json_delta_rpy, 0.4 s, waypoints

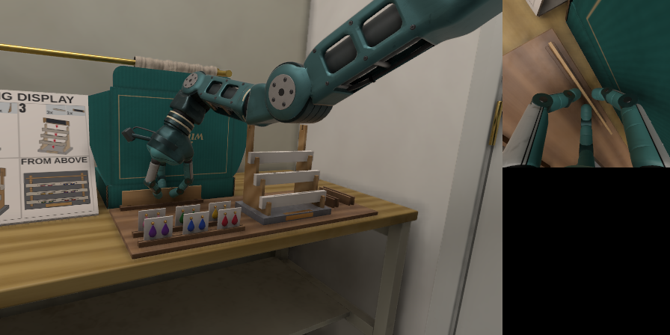R 644 252 50, 36 3 -93, 55 -81 19, 21, tips 0 -19 153, 16 9 153, -16 9 152. Base. Camera -99 390 254, 89 -42 -19, -42 -90 6

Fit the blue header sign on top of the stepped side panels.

{"arm": {"position": {"x": 0.0, "y": 1.0, "z": -7.5}, "rotation": {"roll": 0.3, "pitch": 0.6, "yaw": 0.1}, "grip": 0.12, "thumb": {"thumb_x": 0.0, "thumb_y": 0.4, "thumb_z": 0.0}, "index": {"index_x": -0.7, "index_y": -0.8, "index_z": 0.0}, "middle": {"middle_x": 0.7, "middle_y": -0.8, "middle_z": 0.0}}, "base": {"forward": 0.1, "left": 0.0, "turn_left": 0.0}}
